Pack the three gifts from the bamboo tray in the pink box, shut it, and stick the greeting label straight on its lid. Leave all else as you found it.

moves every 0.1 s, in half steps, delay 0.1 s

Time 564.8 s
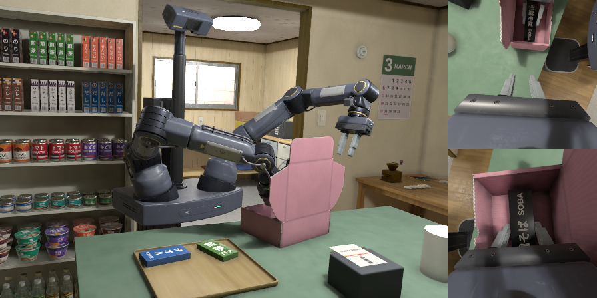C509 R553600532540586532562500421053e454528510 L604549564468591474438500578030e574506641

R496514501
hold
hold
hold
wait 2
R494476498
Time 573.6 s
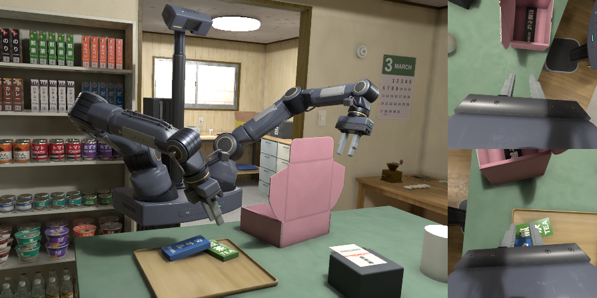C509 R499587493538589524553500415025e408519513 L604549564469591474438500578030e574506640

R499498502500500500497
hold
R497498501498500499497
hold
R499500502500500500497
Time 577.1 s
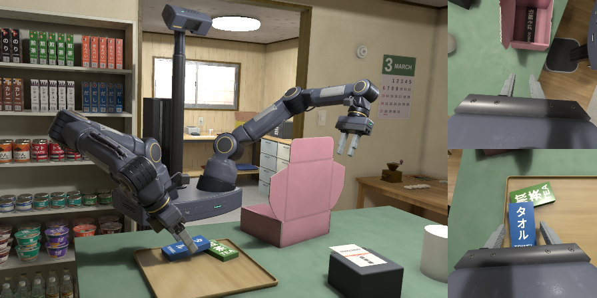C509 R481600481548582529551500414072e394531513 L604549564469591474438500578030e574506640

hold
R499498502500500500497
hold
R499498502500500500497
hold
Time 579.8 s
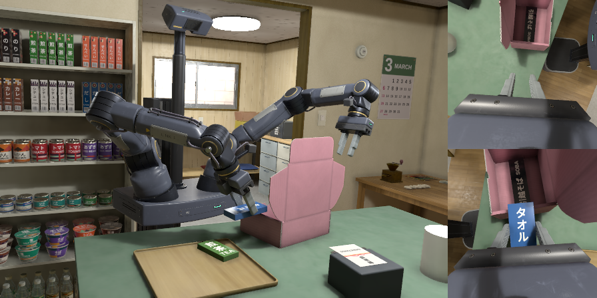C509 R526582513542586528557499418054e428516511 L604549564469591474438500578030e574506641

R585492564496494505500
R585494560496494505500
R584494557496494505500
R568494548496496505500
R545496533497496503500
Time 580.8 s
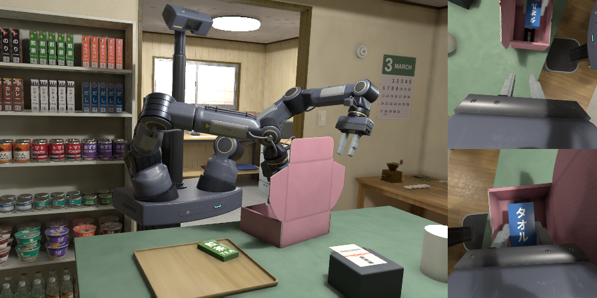C509 R553581532534590527562500421054e455517515 L604549564468591474438500578030e574506641

hold
hold
R496498499
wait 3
R497512501
R497530501
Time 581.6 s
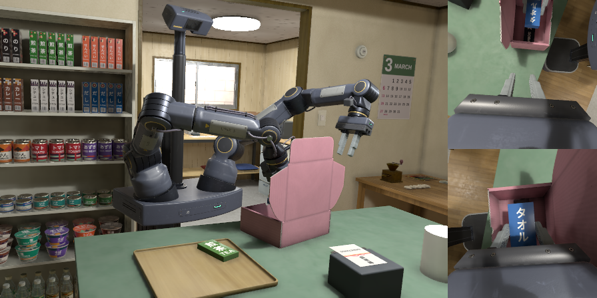C509 R553581532535590527562500421054e455517515 L604549564468591474438500578030e574506641

R497548501
R497556501e507532486
R497556501
R497550501500500500514
R497538503
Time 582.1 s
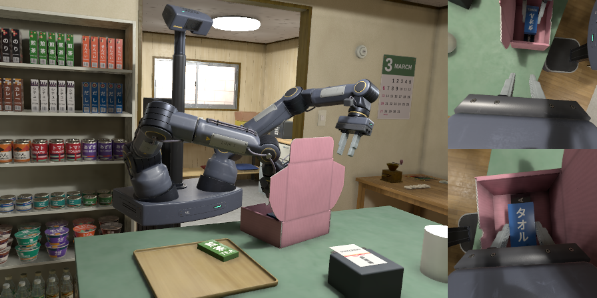C509 R553594532534590527562500421054e456523513 L604549564468591474438500578030e574506641

R497526501
R497512501
hold
hold
R498498499
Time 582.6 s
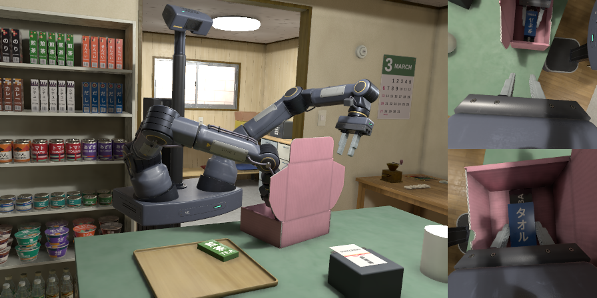C509 R553599532534590527562500421054e457526512 L604549564468591474438500578030e574506641

hold
hold
R497498501
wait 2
R496476499500502500500
R489454494500508500505
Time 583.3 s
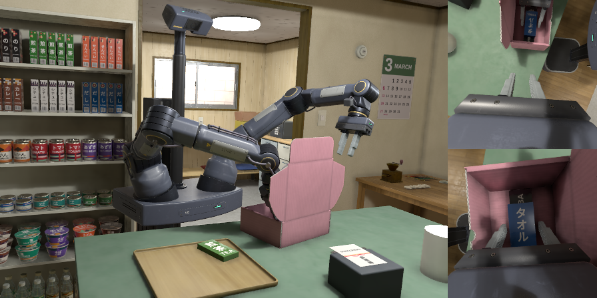C509 R553599532534590527562500421068e457525512 L604549564468591474438500578030e574506641

R469434480499524497500
R444430465499542497500
R426442452501556498500
R419466448501560498500
R413484441501562498500e419440537
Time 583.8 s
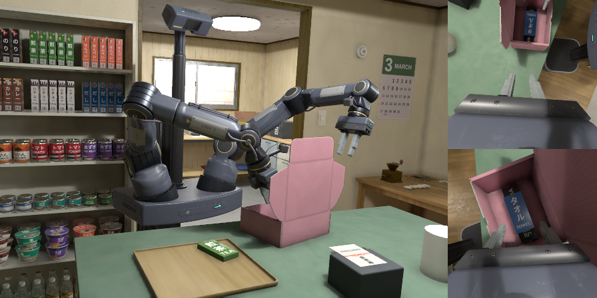C509 R541584524542590514532499405073e443510516 L604549564468591474438500578030e574506641

R407490439501562498500e425446543
R398496434501562498500e431448550
R395498433501564498500e440450555
R400502435500562500500
R408506435500562500500
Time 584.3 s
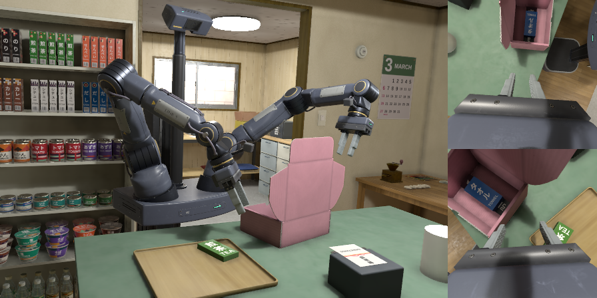C509 R513583505544589486470500405073e421493532 L604549564468591474438500578030e574506640

R415508436499564497500
R425506443499558497500
R438504454500548500500
R456504467500534500500
R476502483500520500500
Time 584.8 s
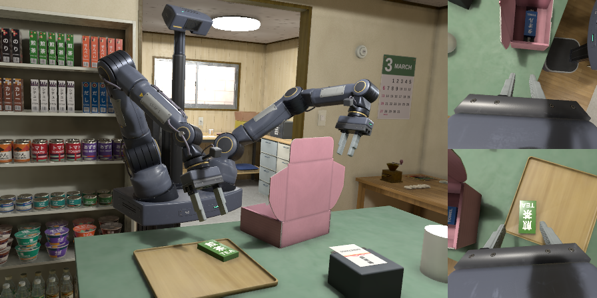C509 R496584491534588467431500428073e419487540 L604549564468591474438500578030e574506640

hold
R497498501
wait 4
R499500502
hold
hold
hold
R503512497
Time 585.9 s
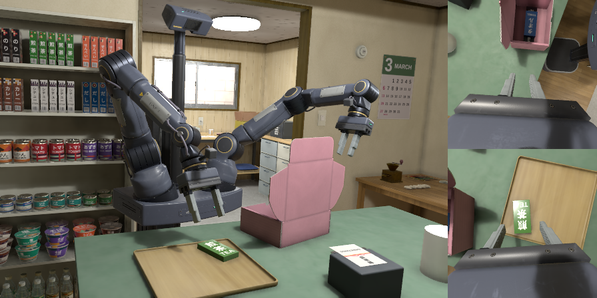C509 R495585490532588466427500432073e420487541 L604549564469591474438500578030e574506640

R509528493500502500500
R515546486
R519554483500504500500
R517550483
R514540486498502499497e530524470
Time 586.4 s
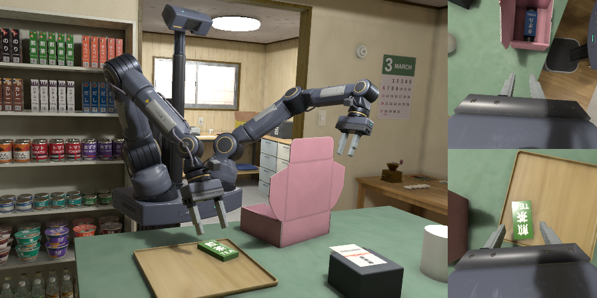C509 R498595487531588465426500433073e428491533 L604549564469591474438500578030e574506640

R508534488e522522474
R508526490e520518480
R505514493e515510488
R501504498500500500497e506504494
Re503502499
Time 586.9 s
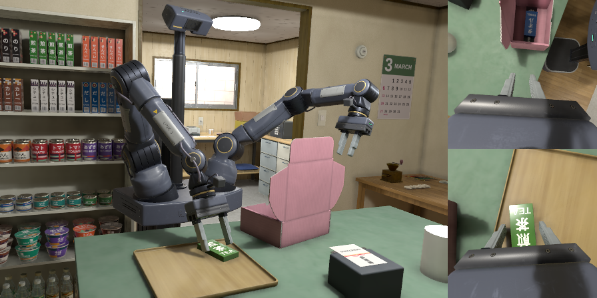C509 R501602484532588465425500433067e432495529 L604549564469591474438500578030e574506641

R497498501500500500497
hold
R499498502500500500497
hold
R499500502500498500497
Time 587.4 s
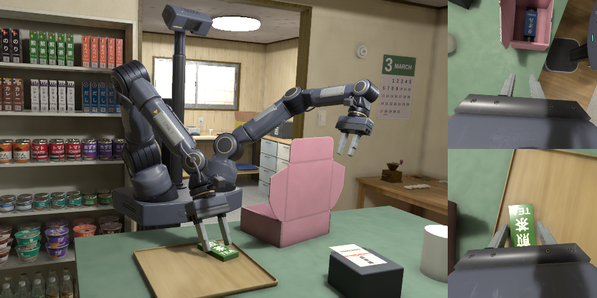C509 R501602484531588465425500433061e432495529 L604549564469591474438500578030e574506640

hold
R497498501500500500497
R497498501
R497498501500500500497
hold
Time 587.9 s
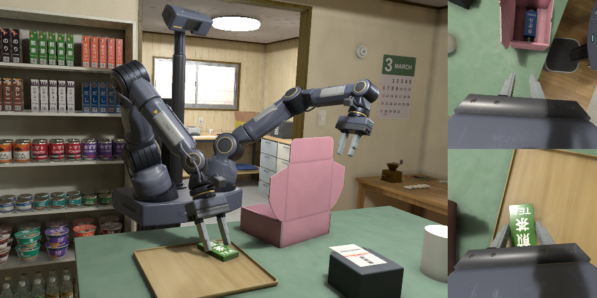C509 R501602484532588465426500433053e432495529 L604549564468591474438500578030e574506640

R499500502500500500497
hold
hold
R501482504500496500500
R506464508500488500500
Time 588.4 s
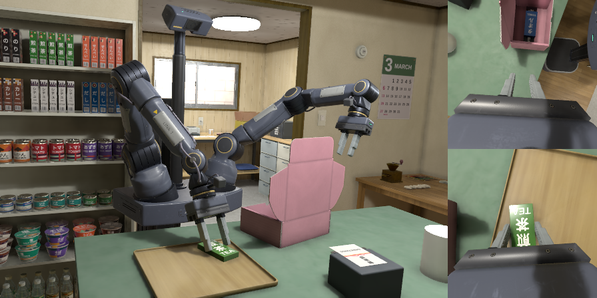C509 R501601484532588465427500432052e431495529 L604549564468591474438500578030e574506640

R512454513500476500500
R519460519500468500500
R522464523500464500500
R523470525501462498500
R525474526501462498500
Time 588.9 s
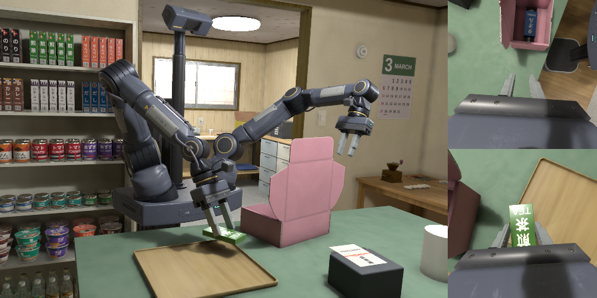C509 R506591489540588476448500415052e422496529 L604549564468591474438500578030e574506640

R527476527498462499500
R528478529498462499500
R529478532500462500500
R529478532500462500500
R535478534500462500500
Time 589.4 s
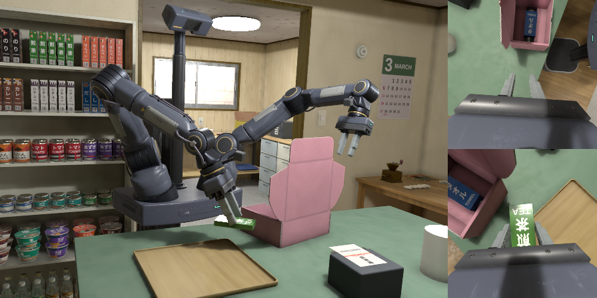C509 R514585497546588491481500402052e419500524 L604549564468591474438500578030e574506640

R541480540500462500500
R544480543500462500500e519530471
R549480547500462500500
R556482550500462500500
R563486556501464498500
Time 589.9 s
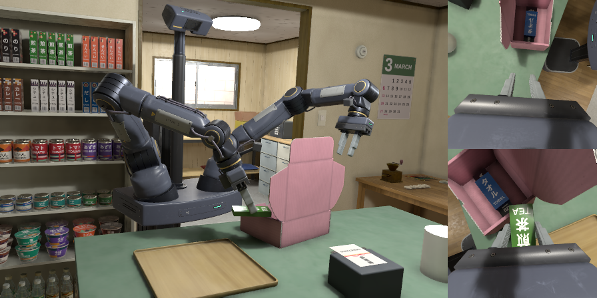C509 R525581507547588506513500401052e423506519 L604549564469591474438500578030e574506640

R566490560501464498500
R567494562500462500500
R567496562500462500500
R567500562498464499500
R564500559498466499500e577538492
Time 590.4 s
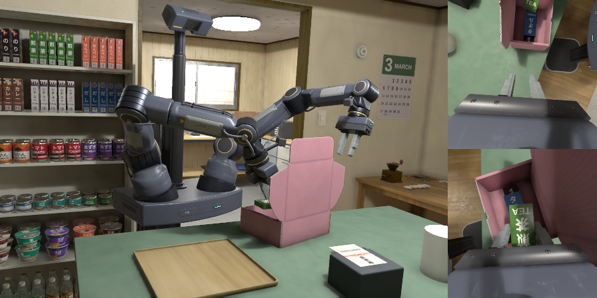C509 R545579525541588523549500413052e443514514 L604549564469591474438500578030e574506641

R550500550500472500500
R535500534501480498500
R517500519501490498500
hold
hold
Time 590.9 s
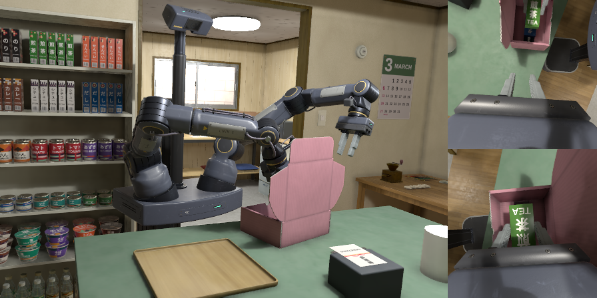C509 R553580533537588529562500421052e453520513 L604549564468591474438500578030e574506641

hold
hold
hold
R496496499
hold
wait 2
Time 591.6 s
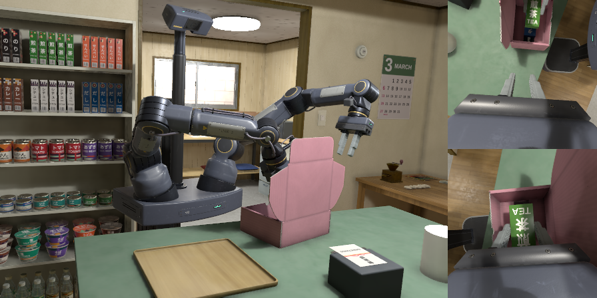C509 R553580532537588529561500421052e453519513 L604549564468591474438500578030e574506641

R496516501
R496536499
R494554498
R494556498500500500514
R496548501
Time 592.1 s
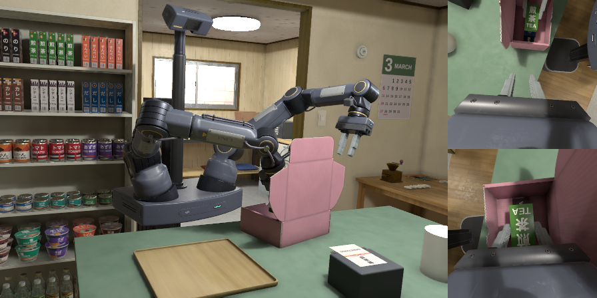C509 R553590532537588529561500421052e454523512 L604549564468591474438500578030e574506641

R497532501
R497514501
R496504501
hold
hold
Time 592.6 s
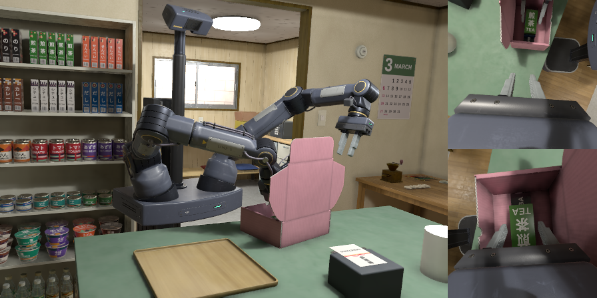C509 R552594532537588529561500421066e454525511 L604549564468591474438500578030e574506641

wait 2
R496478499 L494498487
R491456495500500500464 L489498473
R477432481497500501500 L484500450
R461418467497500503500e462470505 L481500434
R448410454497500503500 L476500424
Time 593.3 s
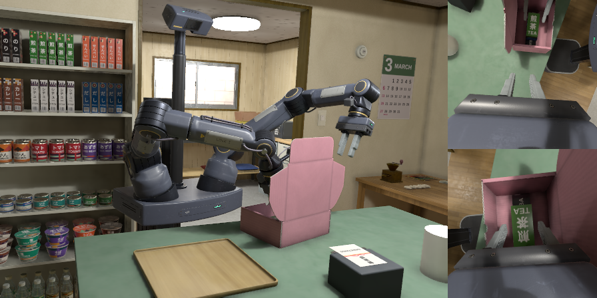C509 R550586530537589528561500421066e451521512 L603549558468591474438500578030e575507636

R440414447498500506500 L479500429
R439416444498500506500 L483500445
R441416439496500505500 L488500462
R448418431494500506500 L492498482
R459422424492500510500
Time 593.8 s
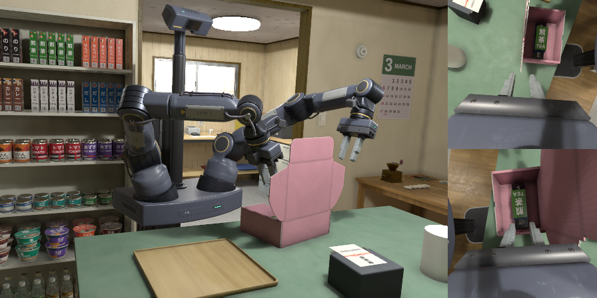C509 R535561513533591525561499421030e438511515 L598550541468591475438500578030e573513620

R478436413492500510500 L499498502
R494456411492500510500
R505478425495500509500
R510494448495500507500
R508502473
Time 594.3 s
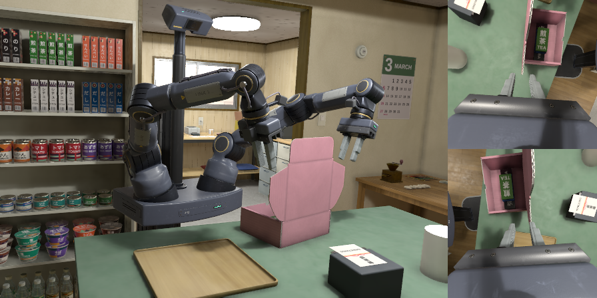C509 R531549493526594520561500421030e448512517 L598550541469591474438500578030e573513620

hold
hold
hold
L497500501
hold
R499500504
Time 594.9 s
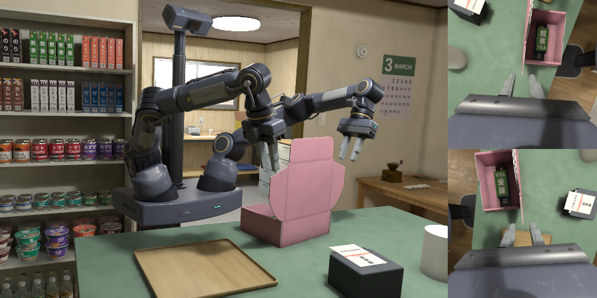C509 R532549490525595519561500421030e452513517 L598550541469591474438500578030e574513620

hold
hold
hold
R502512505 L494512500
R506526506 L489524496
R507538509e498518489 L486534493
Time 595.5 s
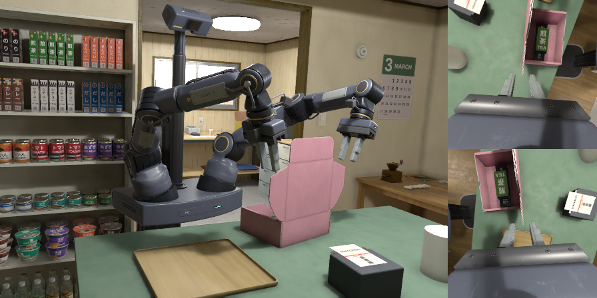C509 R533550490525595519561500421030e452513517 L598551541469591474438500578030e574513620

R509540510500500500496e496520488 L484538490500500500496
R507536509 L484536490
R506528506 L487528493
R502518505498500499496 L492516497
L496504501500500500496
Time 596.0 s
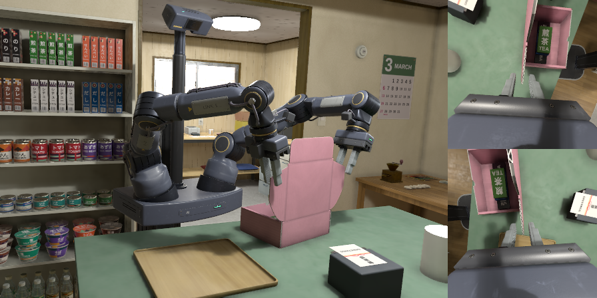C509 R536560492524595519561500421022e451517514 L594561538468591475438500578026e575514622

R497498501500500500496
L497496501498500499496
R499498502500498500496
L499498502500500500496
R499498502501500498496
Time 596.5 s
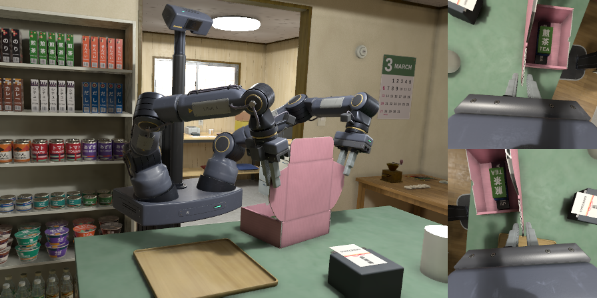C509 R536561492524595519562500421014e451517514 L594561538469591474438501578018e575514622

L497500501500500500496
R497498501500500500497
R497498503 L499498504500500500497
R497500503500500500497
R497500501 L497498501500500500497
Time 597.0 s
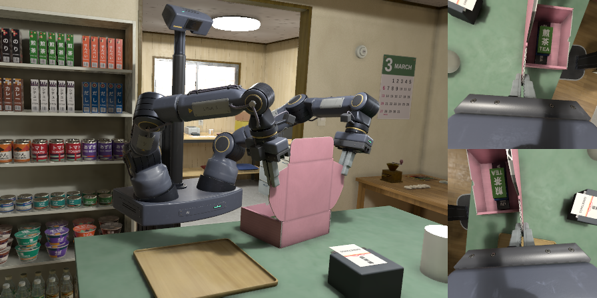C509 R536560492525595519562500422004e451517514 L594561538468591474438500578005e575514622

L497498501
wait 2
R497500501500500500506
L497498501500500500506
L495496502
hold
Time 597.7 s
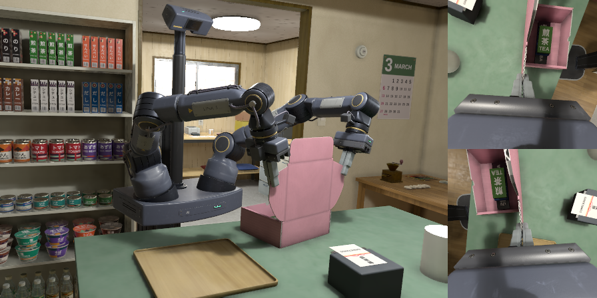C509 R536560492525595519562500421002e451517514 L594561538468591474438500578002e575514622

hold
L497498501500500500500
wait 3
R496500505500508500500 L494498504500492500500
R495500509500518500500 L491498507500482500500
R492500512500528500500 L488498510500472500500
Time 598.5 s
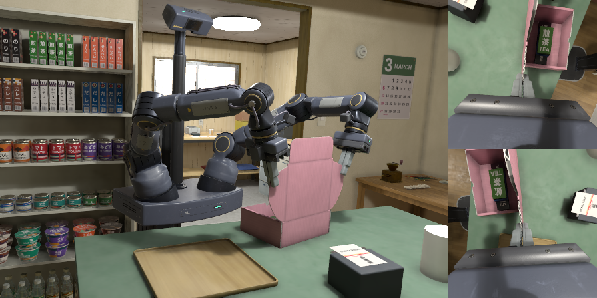C509 R535561493526595517557499418002e449516514 L594561539470591472433500574002e575512625

R490500516500534500500 L486498510500466500500
R492500516500538500500 L485498512500462500500
R492500516500538500500 L483496511500462500500
R494500517500538500500 L484496509502462501500
R494500517500538500500 L485498507502462501500
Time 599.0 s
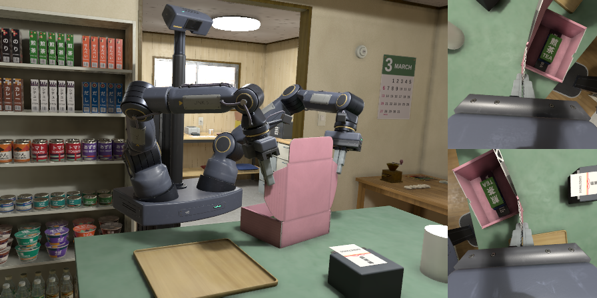C509 R533561496531595508527499404002e441509517 L590561541481591464412501548002e570503635

R496498518499538502500 L483498507500462500500
R498498518499538502500e495482515 L483498507500462500500
R498498518500538500500 L483496505502462501500
R498500518500536500500 L482496504500464500500
R500500519500536500500 L482496504500464500500
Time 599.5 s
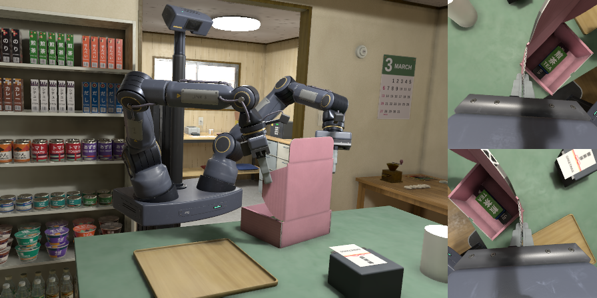C509 R533561501532595497492500400002e438502522 L586561542494591459401501515002e563495640

R501500520500538500500 L482498504500462500500
R501500520498538499500 L482498502498462499500e477480505
R502500518498536499500 L482498502498462499500e478482503
R502500518499538497500 L480498501498462499500
R501500520497538497500 L480498501496462499500
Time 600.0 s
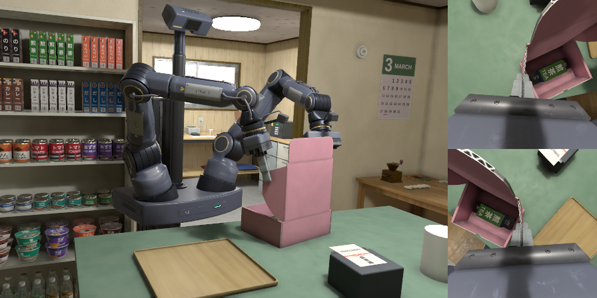C509 R534561505530594485458499409002e439496528 L582561543509590458402501480002e556489641

R503502520497538497500 L480498501496462499500
R503502520496538494500 L480500501494462498500
R504502518496536494500 L480500501492464497500
R503504520494536492500 L480502503491462497500
R501506522491534488500 L480504503489464496500
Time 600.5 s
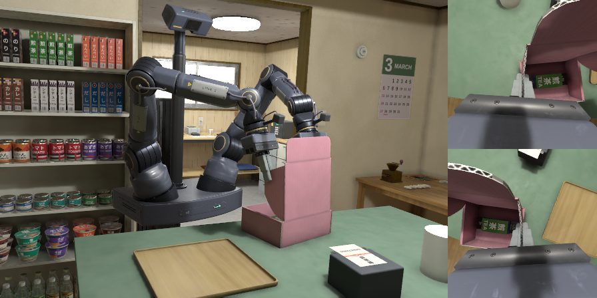C509 R535562510527592472430499429002e443491535 L577562543526587459414501449002e548484640

R498510523488532485500 L478508507484466492500
R494514523483524481500 L480512514479476488500
R487518525478516479500e491482526 L478516520476484485500
R484520522477508481500 L482518521476492483500
R483520517477502481500 L486518521478498484500
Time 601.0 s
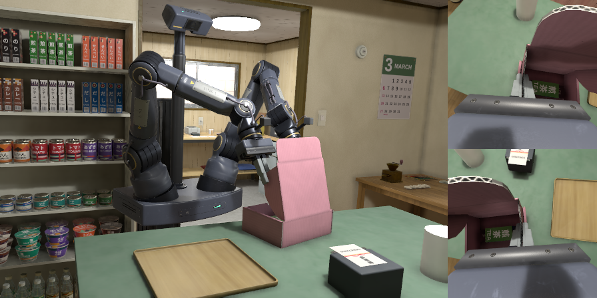C509 R534566516535580452418502442002e441486542 L572566546544573448425498434002e540480642

R482522515476500483500 L488520521481500483500
R482524515476498483500 L488522521481502483500
R483524513476498485500 L491524520481502483500
R485522512478498486500 L490522516483502483500
R488520510481500487500 L492518512484500486500
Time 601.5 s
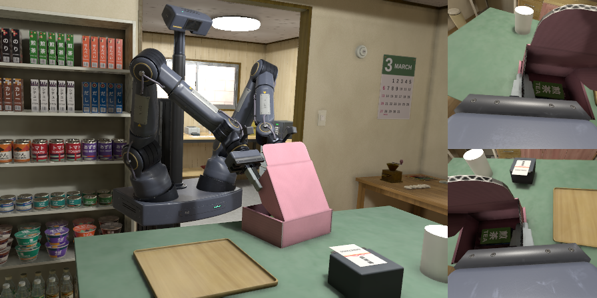C509 R530572520548563439421501439002e443485546 L569572550553554434423499437002e541481640

R491514507486500491500 L494510506488500492500
hold
hold
L499498502
hold
R497498501500500500500
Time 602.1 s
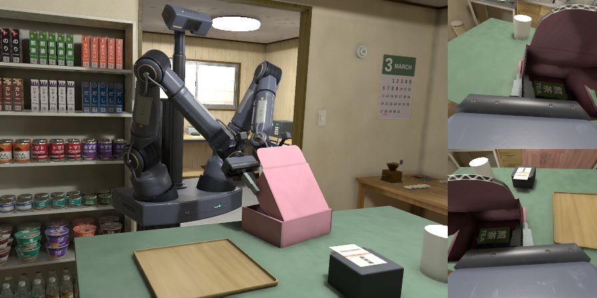C509 R529574521550557435421501439002e445485545 L568573551555548431422499437002e543482637

hold
hold
hold
R498500499501502498518
hold
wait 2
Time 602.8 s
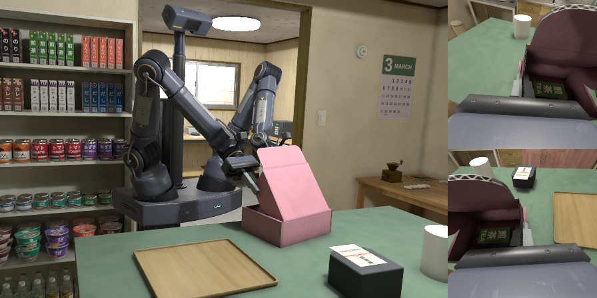C509 R529574521550558436421501439009e445485545 L568573551555549432422499437002e543482638

R499498502498500499500
hold
R499496504
R490488511
R480476525
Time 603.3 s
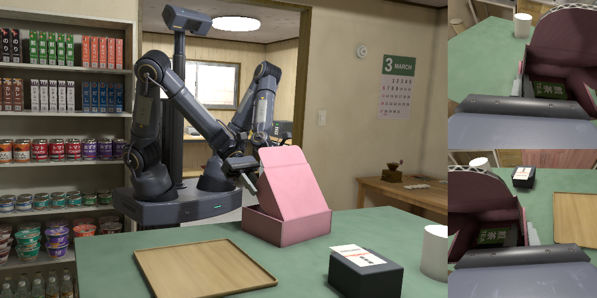C509 R529573521550557435421501439020e444485546 L568573551554549432422499437002e543482638

R472464543504500501500
R472452556509500505480
R479442565518500515500
R491436571526500522500
R509430569535500527500
